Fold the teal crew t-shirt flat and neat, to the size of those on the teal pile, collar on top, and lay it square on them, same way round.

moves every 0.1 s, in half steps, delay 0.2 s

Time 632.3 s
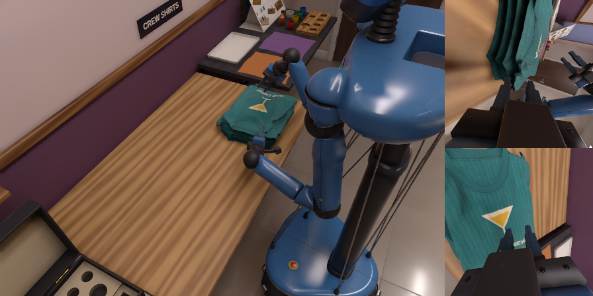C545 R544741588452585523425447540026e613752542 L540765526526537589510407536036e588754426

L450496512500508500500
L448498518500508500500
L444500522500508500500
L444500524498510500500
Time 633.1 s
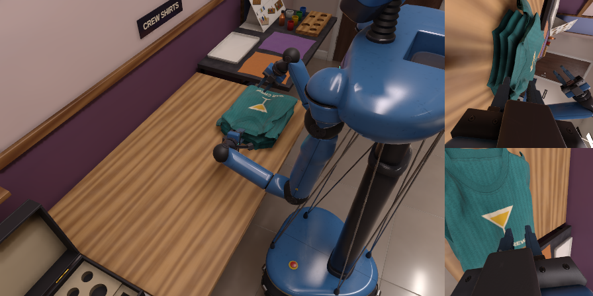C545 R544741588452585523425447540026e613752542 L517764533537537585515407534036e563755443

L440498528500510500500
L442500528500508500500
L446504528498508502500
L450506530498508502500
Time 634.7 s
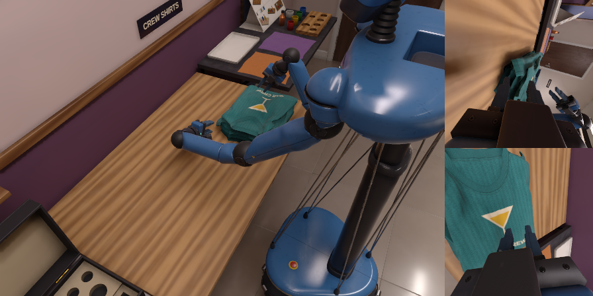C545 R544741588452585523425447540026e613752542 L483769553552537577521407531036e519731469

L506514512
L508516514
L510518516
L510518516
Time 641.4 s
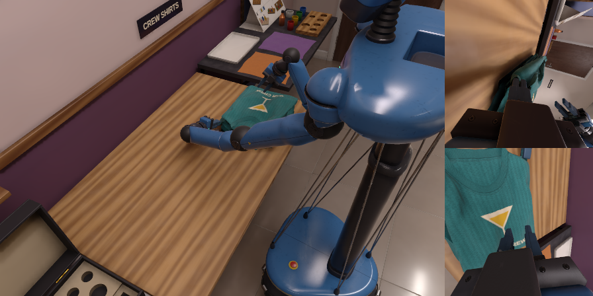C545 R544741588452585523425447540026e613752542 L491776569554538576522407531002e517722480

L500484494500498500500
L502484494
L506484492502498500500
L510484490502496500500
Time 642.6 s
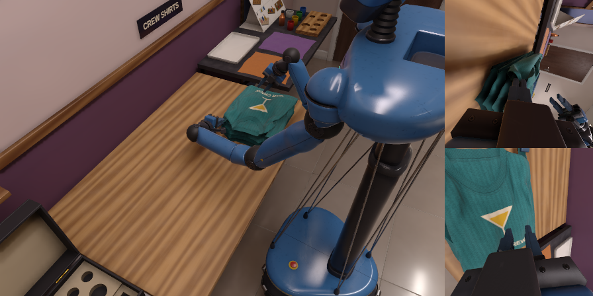C545 R544741588452585523425447540026e613752542 L496769564548538579520407532002e530738470

L510500494
L508500496500498500500
hold
L502500498
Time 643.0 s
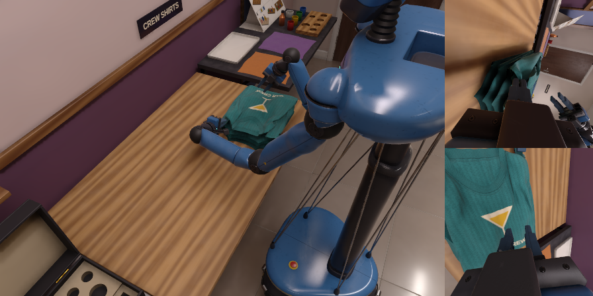C545 R544741588452585523425447540026e613752542 L498769563547537580519407532002e534741467

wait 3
L504500498
L506500496500498500500
L506500494
L508502492500498500500
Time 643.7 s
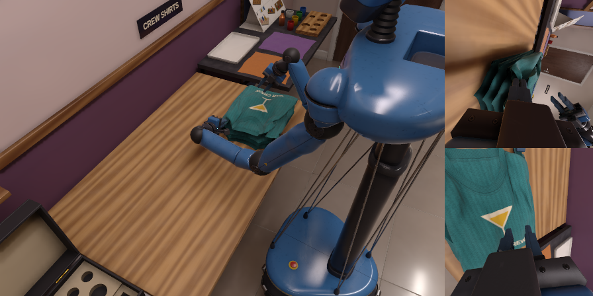C545 R544741588452585523425447540026e613752542 L499770562546537580519407532002e535742467

L508502492500498500500
L508502492500498500500
L508502492500498500500
L508504492500496498500
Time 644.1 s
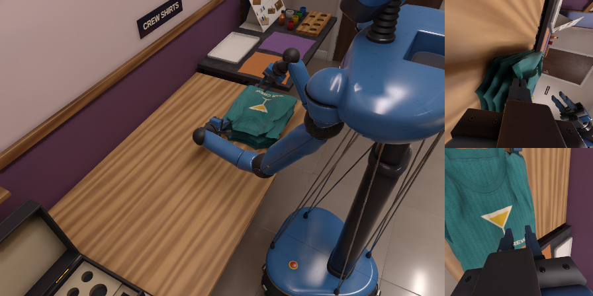C545 R544741588452585523425447540026e613752542 L501770561545538581518407533002e538744465

L508500494
L506500494
hold
hold
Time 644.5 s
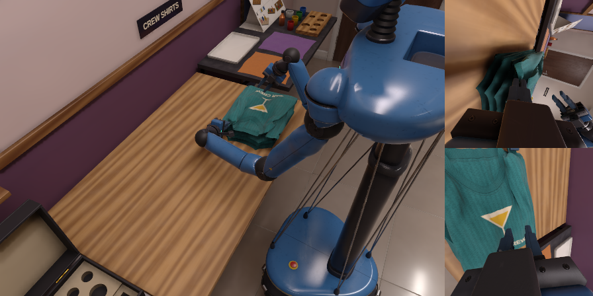C545 R544741588452585523425447540026e613752542 L502771560543537582517407533002e540745462

hold
hold
L500500500500500502510
L500498500
hold
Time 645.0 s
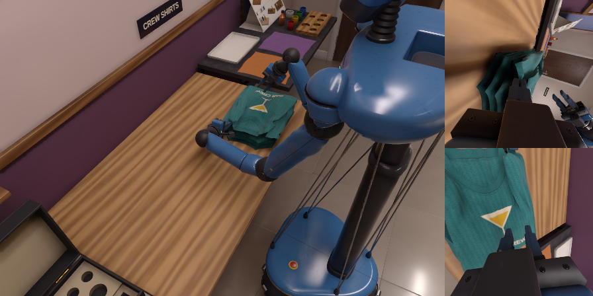C545 R544741588452585523425447540026e613752542 L503771559543537582517407533002e541746462

L502498498
hold
hold
hold
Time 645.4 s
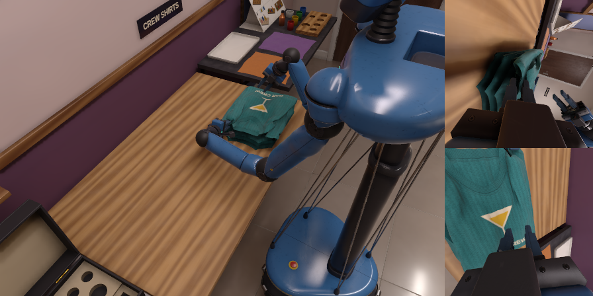C545 R544741588452585523425447540026e613752542 L503771559543538582518407533012e541746462

L500496500
L500494500
L500494500
L498496498
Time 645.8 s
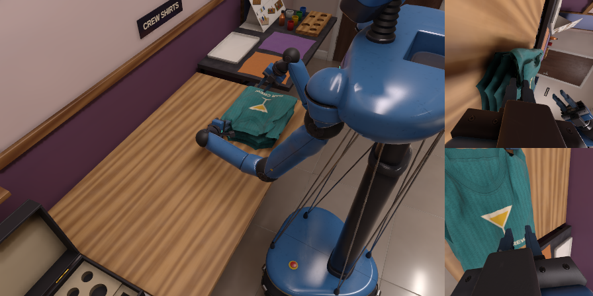C545 R544741588452585523425447540026e613752542 L503770559543538582518407533012e541746462

L496496492
L494498488
L492498484
L490496484500502498500
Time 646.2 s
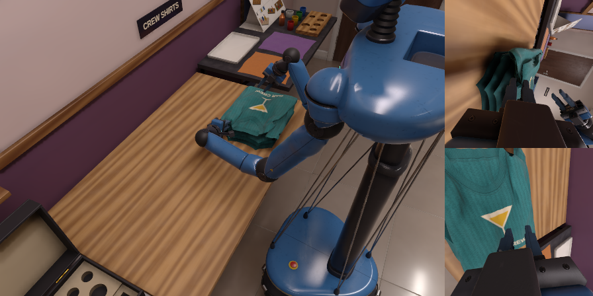C545 R544741588452585523425447540026e613752542 L502769558543538582518407533012e541746462

L488496484500504500500
L486496484500504500500
L486496488500504500500
L486496490500504500500
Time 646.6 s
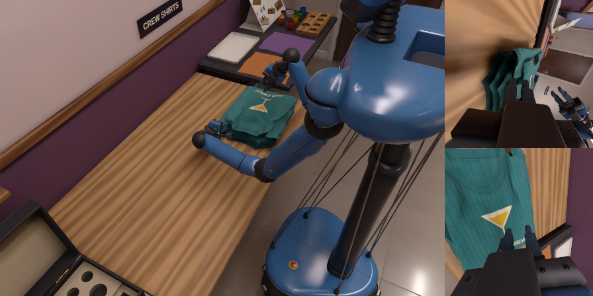C545 R544741588452585523425447540026e613752542 L500769554544537581518407533012e539746461

L486496492
L488496496500502500500
L496498498
hold
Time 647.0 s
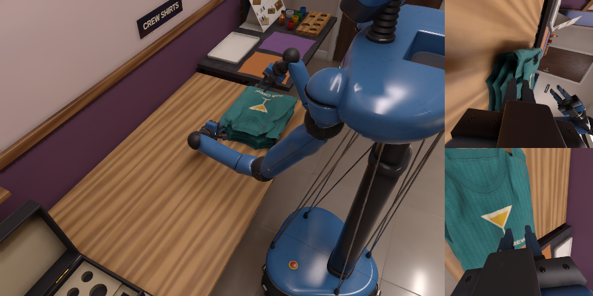C545 R544741588452585523425447540026e613752542 L496768552546537580519407532012e536744461

hold
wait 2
L490498500500500500523
L478498500
L468496502500502500500
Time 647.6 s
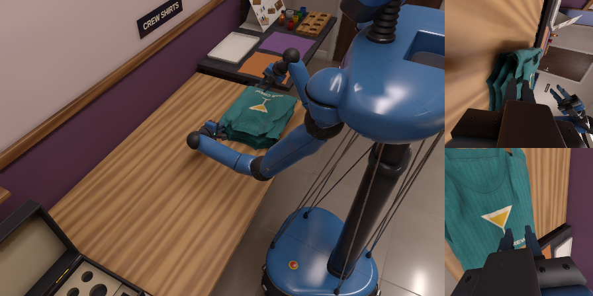C545 R544741588452585523425447540026e613752542 L496768552547537580519407532012e536744461

L464496502
L458496502
L458496500
L460494502500502500500
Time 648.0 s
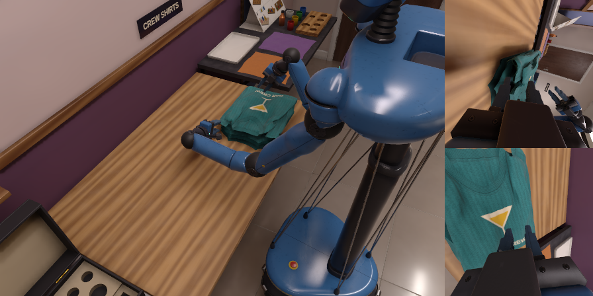C545 R544741588452585523425447540026e613752542 L490767553548537580519407532035e530740464

L462496502
L466498500
L474498500
L486498502
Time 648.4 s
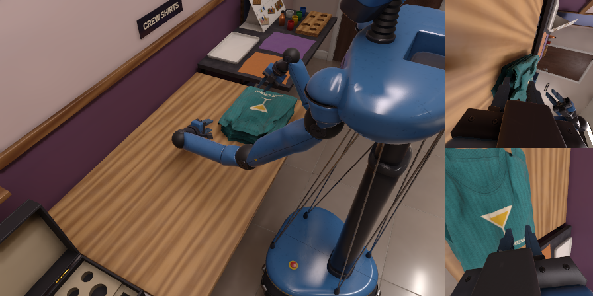C545 R544741588452585523425447540026e613752542 L481766553549537579519407531035e521732467

L496498500
hold
hold
hold
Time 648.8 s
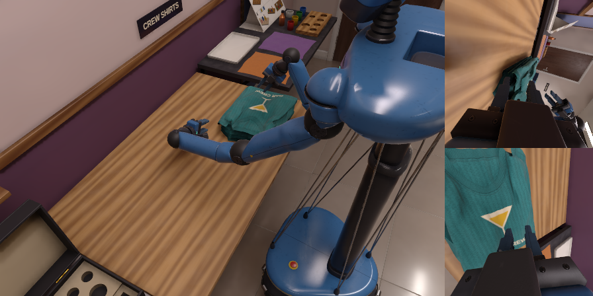C545 R544741588452585523425447540026e613752542 L477766553549537579519407532035e517729468

hold
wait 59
R500492498e500494500 L500492500e500492502
R500480498e500482500 L500480500e500480502
R500468500e502468500 L500468500e500466500
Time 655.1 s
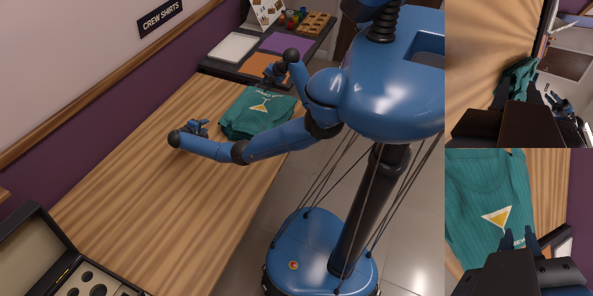C545 R544741588452585523425447540026e613752542 L477766553549537579519407532035e517729468

R502458500e500460500 L502458500e500460500
R502450500e494456504 L502448500e502460500
R500450500e494458504 L502450500e502462500
R500456500e498460502 L500458500e500460500
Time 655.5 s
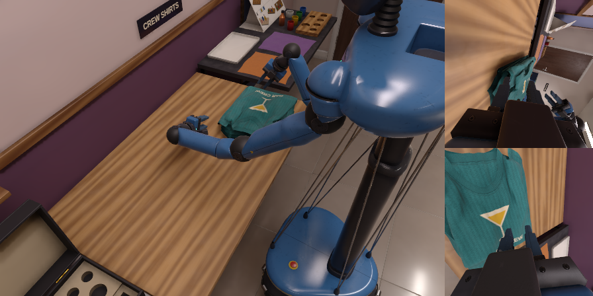C545 R544734588452585523425447540026e613746543 L477759553548537579519407532035e517722468

R500460500e500460500 L500460500e500460500
R500460500e502460500 L500460500e500460500
R500460500e502460500 L500460498e500460500
R502460500e502460500 L500460498e500460500
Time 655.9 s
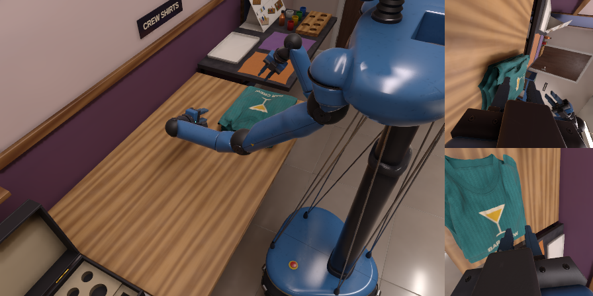C545 R544724588452585523425447540026e612736543 L477749553548537579519407532035e517714468

R502458500e500460500 L500456500e500460500
R500460500e500460500 L502460500e500460500
R500460500e500460500 L502460500e500460500
R500460498e502460498 L500460500e500458500
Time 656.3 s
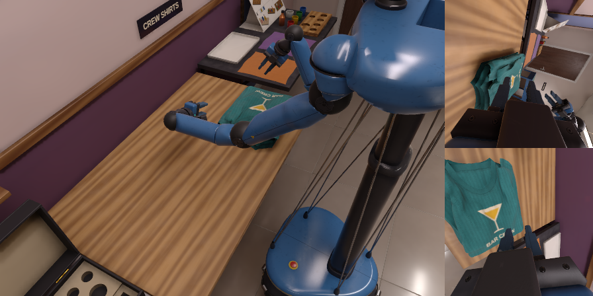C545 R544715588452585523425447540026e612727543 L477740553548537579519407532035e517705468

R500462498e502460498 L500460500e498456502
R500468500e506462494 L500468500e498456502
R500480500e508472494 L500480500e498466502
R502492500
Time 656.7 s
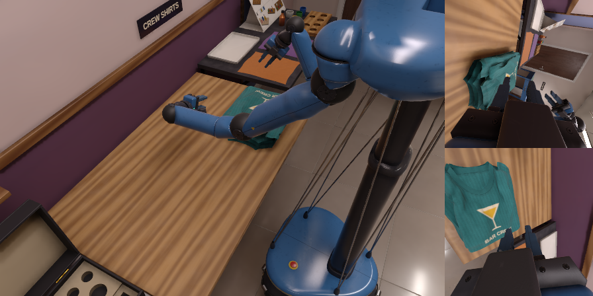C545 R544706588452585523425447540026e612718543 L477731553549537579519407532035e517695468

L500498500
L500498500
hold
hold
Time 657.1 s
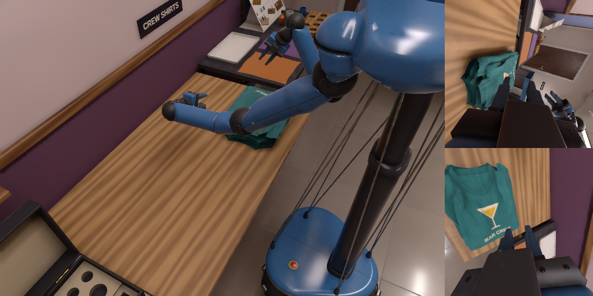C545 R545704588452585523425447540026e613715542 L477729553549537579519407532035e517691468

hold
hold
hold
hold
hold
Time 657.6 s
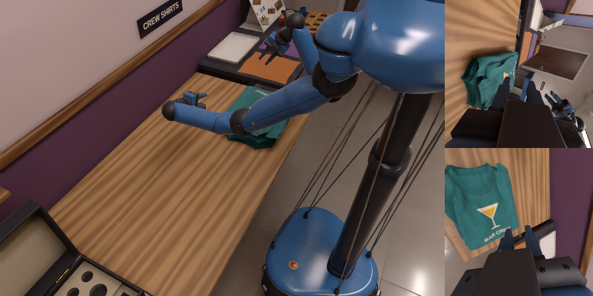C545 R544704588452585523425447540026e613715542 L477729553549537579519407532035e517691468

hold
hold
hold
hold
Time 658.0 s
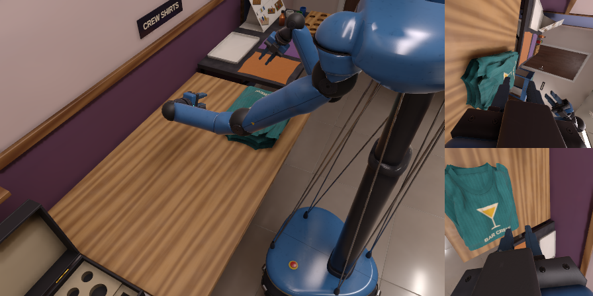C545 R544704588452585523425447540026e613715542 L477729553549537579519407532035e517691468

hold
hold
